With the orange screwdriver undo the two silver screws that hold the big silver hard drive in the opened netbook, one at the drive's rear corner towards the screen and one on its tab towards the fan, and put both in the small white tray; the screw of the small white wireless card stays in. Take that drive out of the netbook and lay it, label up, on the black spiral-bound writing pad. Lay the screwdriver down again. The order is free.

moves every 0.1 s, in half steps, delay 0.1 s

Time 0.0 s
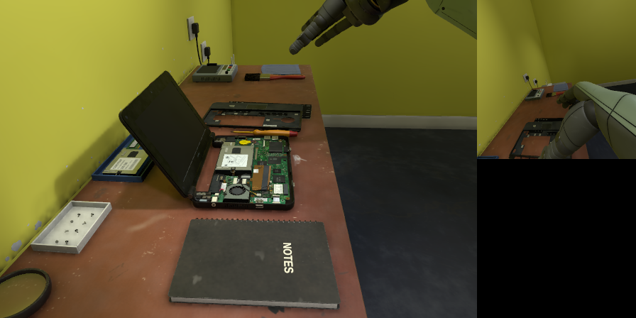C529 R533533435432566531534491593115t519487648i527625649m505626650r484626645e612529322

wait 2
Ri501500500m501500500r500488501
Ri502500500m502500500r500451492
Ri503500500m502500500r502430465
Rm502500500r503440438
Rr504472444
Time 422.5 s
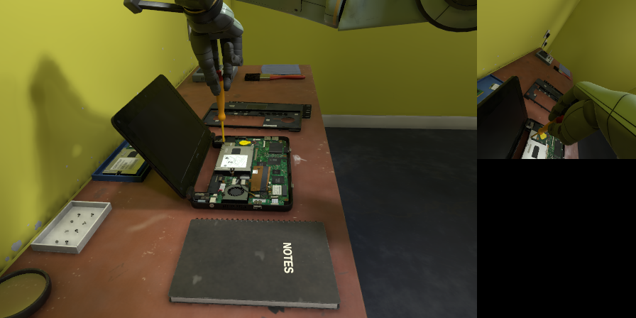C529 R488551415506600506519493598003t521545648i531567650m507568649r486552567e561505348

R506504498501436502500
R506504500501436502500
R506504500500436500500
R506504500500438500500
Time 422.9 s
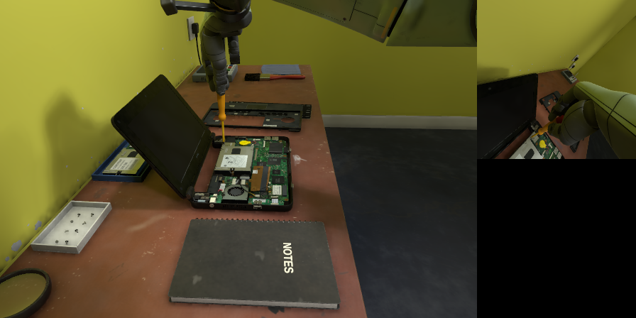C529 R489551415502600509472492596003t521545648i531567650m507568649r486552567e576512345

R506504500501438502500
R506504500499440502500
R507504502498440501500
R505504503500440500500t498516494m500492496
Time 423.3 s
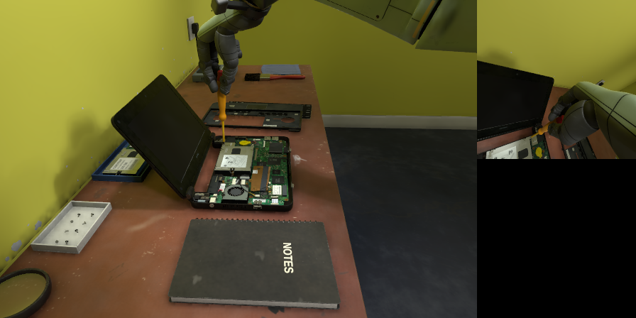C529 R489551415498600509432492573003t521545648i531567650m507568649r486552567e584514344

R503504503500442500500
R503504503498442501500
R503504503498440501500
R503504505500438500500
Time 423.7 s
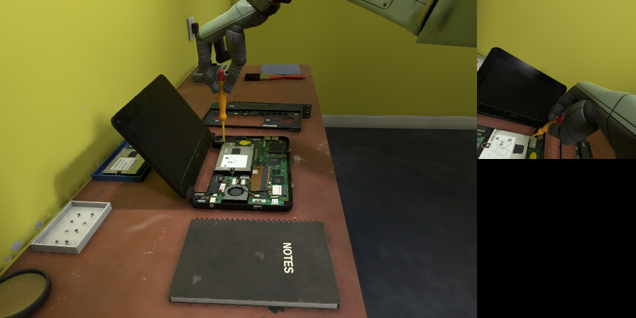C529 R490551416495600508407492536003t521545648i531566650m507568649r486552567e585514349

R503504505500436500500
R503504503498436499500
R501504504498436499500
R500504506498436499500
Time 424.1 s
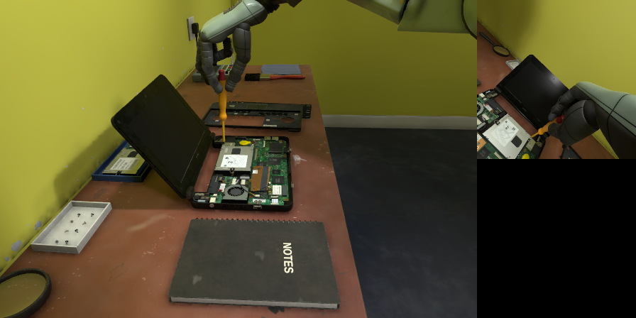C529 R490551417492600505401492490003t521545648i531566650m507568649r486552567e581510359

R502504506498436499500
R501504504498436501500
R499504504500436500500
R499504504499436498500
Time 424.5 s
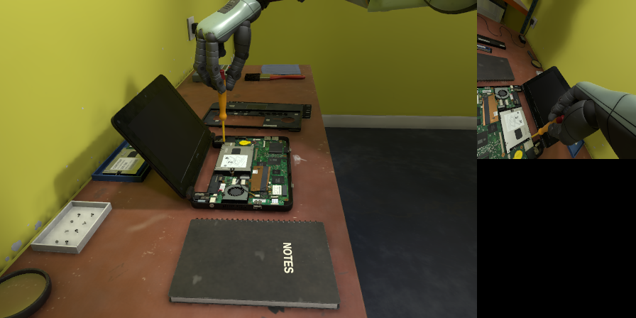C529 R490551418490600500417492445003t521545648i531566650m507568649r486552567e572502372

R499504502499438498500
R499502502499444498500
R498502501499454498500
R498502501499468498500
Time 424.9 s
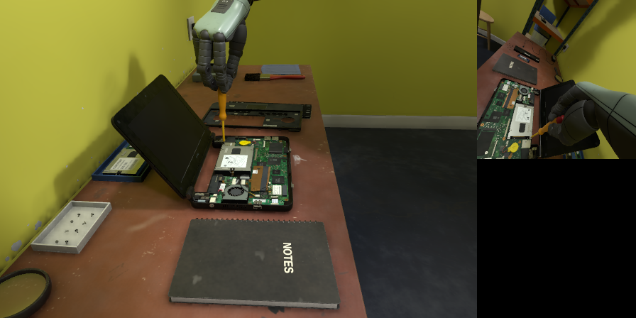C529 R490551418491600496449493414003t521545648i531566650m507568649r486552567e561489384

R498502501499484498500
hold
R502502499t497516494
hold
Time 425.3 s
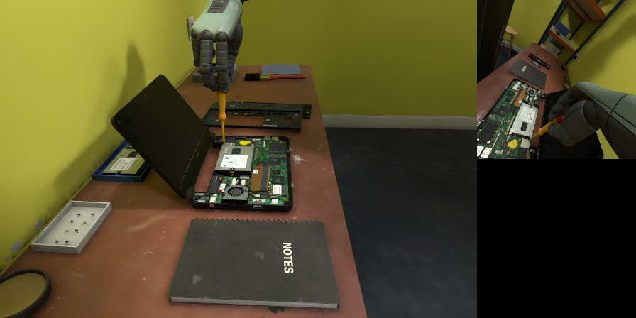C529 R489551418493600495463492407003t521545648i531566650m507568649r486552567e556482388

hold
R500496500
R500492500500502500500
R500492500500508500500
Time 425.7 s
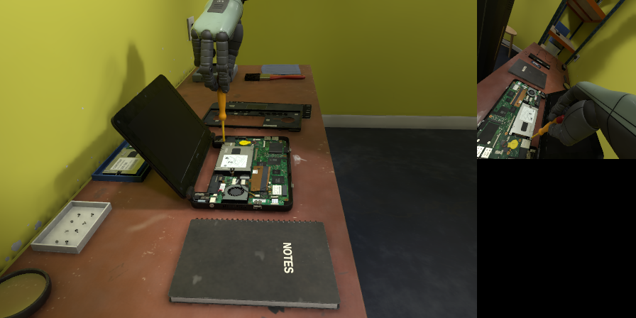C529 R490550418493600495463493407003t519545648i531566649m507569649r486552567e556483388

R502494499500516500500
R504494499500528500500
R501494498500538500500
R501498496500548500500
